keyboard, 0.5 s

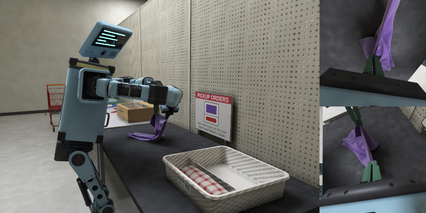R 43 312 1519, -20 74 64, 96 2 28, 3. L -31 314 1682, -1 100 -1, -88 -1 -47, 4. Base. Camera 1319, 0 16 99, 100 1 0

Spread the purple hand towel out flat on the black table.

R> x3 L> s1 z2
